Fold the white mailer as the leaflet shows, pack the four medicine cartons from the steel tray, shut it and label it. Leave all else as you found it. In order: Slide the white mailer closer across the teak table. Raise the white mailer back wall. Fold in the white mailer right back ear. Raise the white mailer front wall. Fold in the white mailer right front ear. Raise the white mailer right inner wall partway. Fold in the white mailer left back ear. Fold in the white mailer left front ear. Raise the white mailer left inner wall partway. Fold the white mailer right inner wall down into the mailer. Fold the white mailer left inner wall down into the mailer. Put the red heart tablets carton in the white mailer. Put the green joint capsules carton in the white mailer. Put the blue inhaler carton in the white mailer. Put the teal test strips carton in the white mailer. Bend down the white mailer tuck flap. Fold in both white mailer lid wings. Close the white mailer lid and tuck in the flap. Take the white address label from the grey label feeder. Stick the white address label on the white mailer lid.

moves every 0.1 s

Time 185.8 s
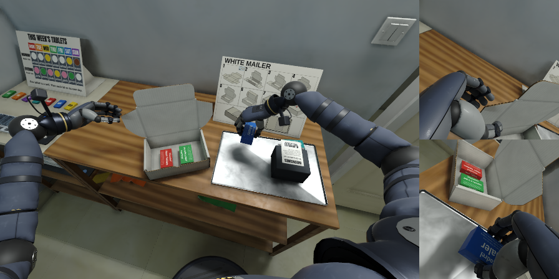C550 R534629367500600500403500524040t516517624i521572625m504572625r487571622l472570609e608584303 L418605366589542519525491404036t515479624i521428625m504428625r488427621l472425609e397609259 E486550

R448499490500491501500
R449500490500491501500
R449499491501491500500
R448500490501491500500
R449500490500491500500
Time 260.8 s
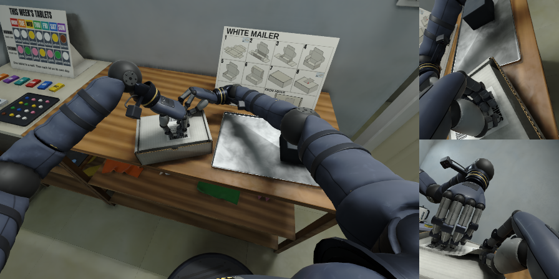C550 R475605371426550456444417499000t515537624i521548625m504553625r488547622l473550609e556579329 L471608348491600498403490480009t515466624i521442624m504442624r487440622l473438609e402578289 E486550

R498499500t501497500i501509503m500505500r500505500l499505500 Li500498501
Rt500493500i500509500m500507500r500512501l500509500 Lm501497502
Rt500492500i500511500r500510500l500508500 Li500497502
Rt500492500i500509500l499507500 Li500496502m501496502
Ri500505500r500504499l500505500
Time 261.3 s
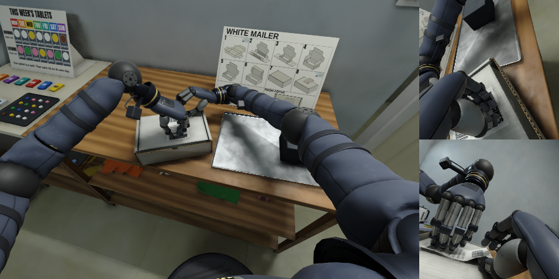C550 R474604370426550456444417499017t514530624i522561626m504561625r488560622l472560609e556579329 L471608348491600498403491479008t515466624i521443625m505443624r487440622l473438609e402579289 E486550

Rt501496500 Li500495502m500495502
Lm499495502
Li501494502
R500501502 L498509500m499495502
R500501503500501500500t501497501
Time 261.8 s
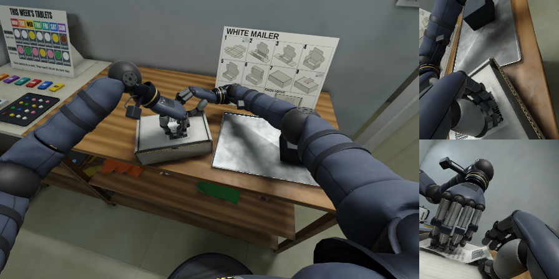C550 R474604371426550456444417499018t515529624i521562626m504561625r488562621l472564609e555579329 L471607348491600498403491479009t515466624i521443625m504441625r487440622l473438609e402579289 E486550

R501500504500502500500 Li501493502
R501500505499503500500t500498501 Lm500495503
R501500505499503500500t499498501 Li501493502
R501500504500502500500t498499501
Rt497500500 Li501492502
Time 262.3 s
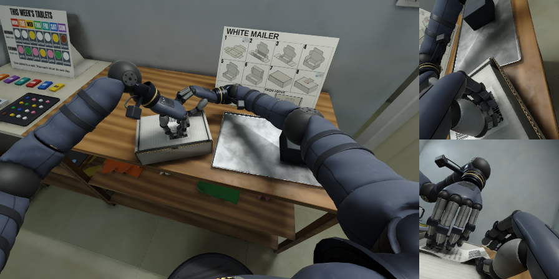C550 R474604372424550459444417501019t518527625i521562626m504561625r488562621l472564609e558579329 L471607348491600498403491479009t515466624i521442625m504441625r487440622l473438609e402579290 E486550

Rt496500500
Rt496500500 Lm499495503
Rt497500500 Li501491502
hold
R500501504500502500500t499498500i500502500m500503500r500503500l500503500
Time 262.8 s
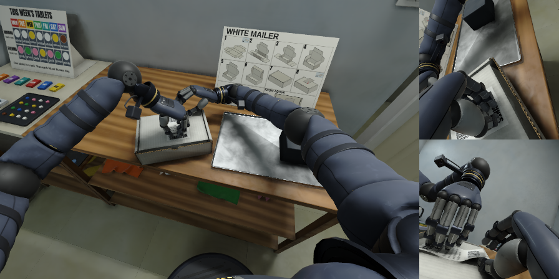C550 R474604372424550459444417501018t513528625i521562626m504561625r488562621l472564609e558579329 L471607348491600498403491480010t515466624i521442625m504441625r487440622l473438609e402579289 E486550

R501500508500504500500t501498500 Li501491503
R503499511500507500500t502496500i500504500m500504500r500504500l500504500 Lm500494503
R505497512501508500500
R509494511502508501500t501497500i500504500m500504500r500504500l500504500 Li500490502
R515491508503508501500t500500499
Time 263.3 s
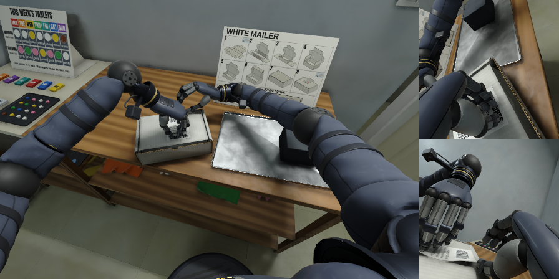C550 R477602377419550470445417507027t515524625i521566626m504566625r488567621l472568609e565579328 L471607348491600498403491480010t515466624i521442626m504441625r487440622l473438609e402579289 E486550

R519489504503508500500t500499500i500504500m500504500r500504500l500505500e535493496
R520487502503506500500e533490494
R515490502503504501500t500499500
R507496502
hold
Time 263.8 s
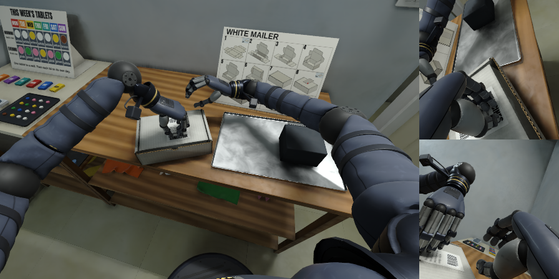C550 R485597379416551480447416507031t515523625i521570626m504570625r488571621l472573609e578576326 L471608348491600498403491480010t515466624i521441625m504441625r487440622l473438609e402579289 E486550

hold
Li500490502
hold
R500501502
hold
R500501502
Li501490502
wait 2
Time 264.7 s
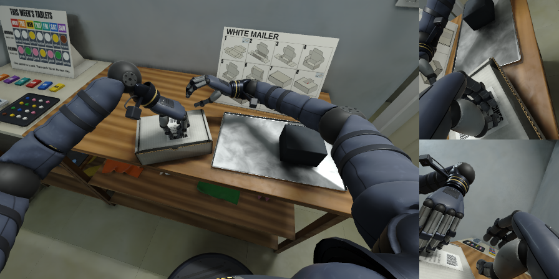C550 R485597379416551480447416507032t515523624i521570626m504570625r488571621l472573609e578576326 L471608348491600498403491480010t515466624i521441625m504441625r487440622l473438609e402579289 E486550

L498501504
L498493509
L497494519
L495498524i499506499m500502499
L497505517i499509498m500505498
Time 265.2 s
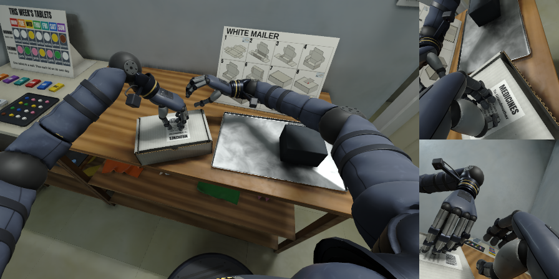C550 R485597379416551480447416507032t515523624i521570626m504570625r488571621l472573609e578576326 L469606355490599497403490480016t515466624i521434627m504437627r487440622l473438609e406576292 E486550

L498511507m500505498
R500501500 L499510502i500504499
L498509501
Li500501500
hold
hold
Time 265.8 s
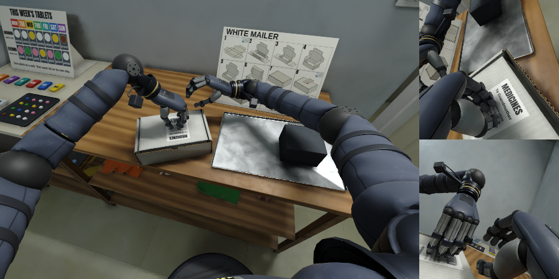C550 R485597379416551480447416507032t515523624i521570626m504570625r488571621l472573609e578576326 L470607357491600498402491480009t515466624i521441625m504442625r487440622l473438609e407576293 E486550

R506490496501502500500t500496500i500504500m500504500r500503500l500503500 L494500502m500497501
R512479490502504500500 L492493505
R517472487504505500500t500492500i500508500m500509500r500508500l500508500 L494491512
R517471485504505500500r500507500 L497492517m500500499
R513478489503503500500t500495500 L497499519m500501500
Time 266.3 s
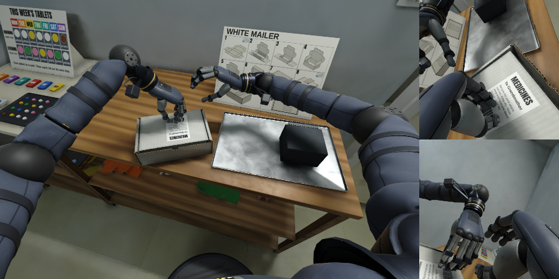C550 R492585373415552490447415507048t515516624i522578626m504579625r488579621l472581609e593571321 L467604363490599497403490480011t515466624i521441625m504440625r487440622l473438609e410573295 E486550

R508487493502502500500m500501500 L496505517m500501500
R503495497 L497510511
L499512504
L500509499
L499508499500500501500i500498501m500498501
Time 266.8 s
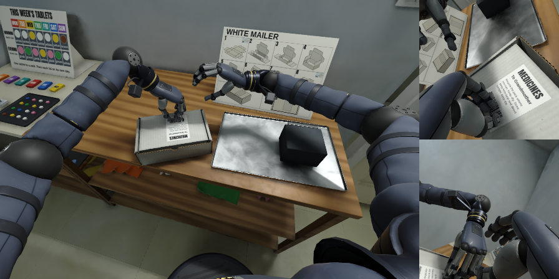C550 R493582372415552491447415506049t515514624i522579626m504579625r488580621l472582609e597570319 L467607367491600498403491480008t515466624i521443624m504443624r487440622l473438609e413573297 E486550

Lm500497501
L498506499i501496501
R500500501 L498498494i501495502m500496502
L500491486m500496502
L505489474i500498501m500498501
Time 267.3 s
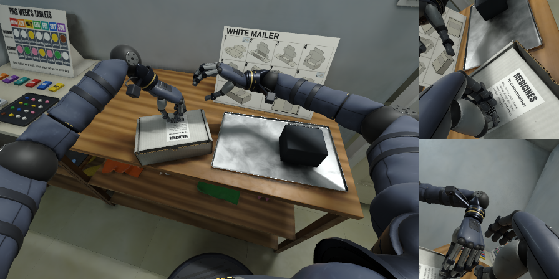C550 R494583372415552491447415507049t515514624i522579626m504579625r488580621l472582609e597570318 L467605362490599497403490480012t515466624i522439626m504439626r487440622l473438609e411573295 E486550

L507494463i500501500m500501500e476507486
L506504463i499502499m500502499
L505510471
L503513484
L501512495
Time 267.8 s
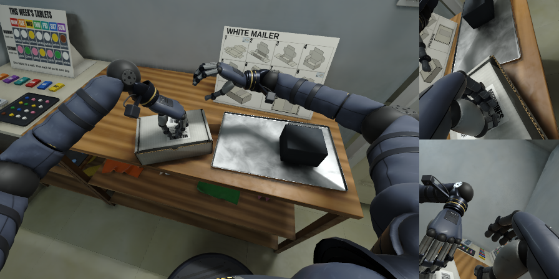C550 R494582372415552491447415507049t515514624i522579626m504579625r488580621l472582609e597570319 L470607348490599498403490480009t515466624i520442625m504442625r487440622l473438609e402578289 E486550

L500508499
Li501498501
Lm500498501
Li501497501m500497501
Li501496502m500497502
hold
Li501495502m500496502
Lm499496502
Li501494502
Lm499496502
R499500500 Li501493502m500495502
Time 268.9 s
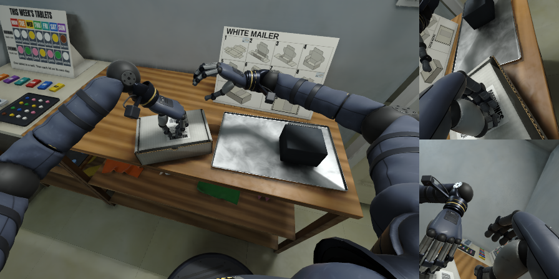C550 R493582372415552491447415506049t515514624i522579626m504579625r488580621l472582609e597570319 L470607348491600498403491479009t515466624i521443625m504442625r487440622l473438609e402578289 E486550

R499499500
hold
Li501492502
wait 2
L500498499m500495502
Rt500497500i499504500m500503500r500503500l500504500 L499488499t500503500i500488501m500492502r500497500l500496500
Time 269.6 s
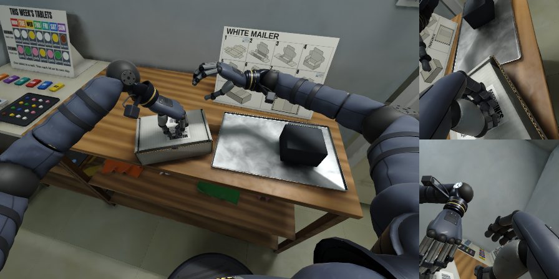C550 R493582372415552491447415506049t515514624i522579626m504579625r488580621l472582609e597569319 L470607348490599498403490480012t515466624i522438626m504439626r487440622l473438609e402578289 E486550

Rt500496500m500504500r500504500 L494479498
Rm500503500r500503500 L487475495t500503500i499500499m500499499r500497500
Rt500495500i500504500m500504500r500504500l501504500 L476474491t500510500i500496499m500494498r500491500l500491500
L466476489t500505500i500502499m500499499r500496500l500496500
Rt500494500i500506500m500506500r500506500l501503500 L461478488t500511500i500492500m500491500r500490500l500489500
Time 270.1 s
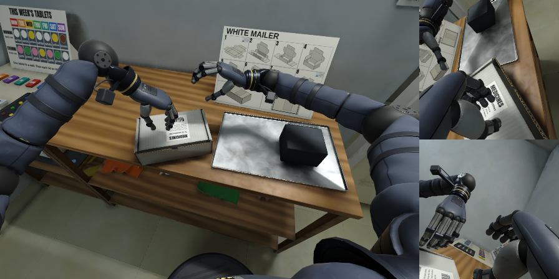C550 R493582372415552491447415507061t515509624i521585626m504585625r488585621l473588609e597569318 L460594344490599498403490480029t515474625i521431626m504431625r487432622l473429609e395573286 E486550

L460480486t500503500i500498500m500498500r500497500l500497500
L463483487t500510500i500490500m500490500r500490500l500490500
L469487489t500516500i500485500m500485500r500487500l500485499e481492484
Rl500501500 L483493494t500517500i500484500m500484500r500487500l500486499
L495498498r500488499
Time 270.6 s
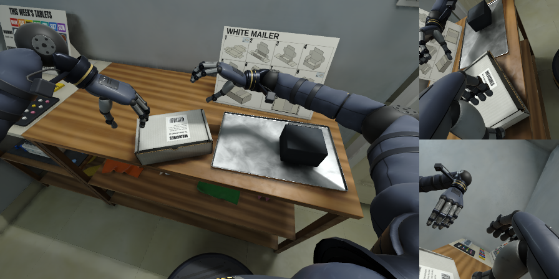C550 R493582372415552491447415506069t514505624i521589626m504589625r488590621l473590609e597569319 L443586338490599498403490480061t515491625i521415626m504415626r487417622l473412609e385569278 E486550

Rl500502500
Lt500501500
R500500500 Lr500499500
hold
hold
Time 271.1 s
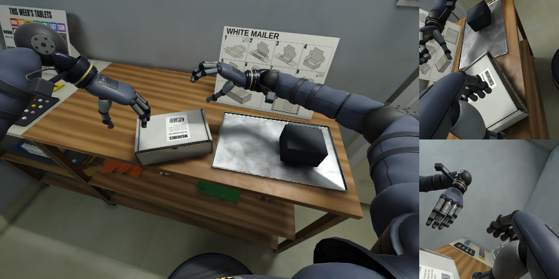C550 R493582372415552491447415507070t514504624i521589626m504589625r488590621l473590609e597569318 L443586338490599497403490480070t515496625i521411626m504411626r487410621l473410609e385569278 E486550

hold
hold
hold
hold
hold
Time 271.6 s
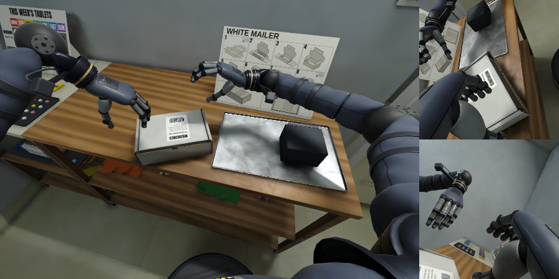C550 R493582372415552491447415507070t514504624i521589626m504589625r488590621l473590609e597569318 L443586338490599497403489480070t515496625i521411626m504411626r487410621l473410609e385569278 E486550

done
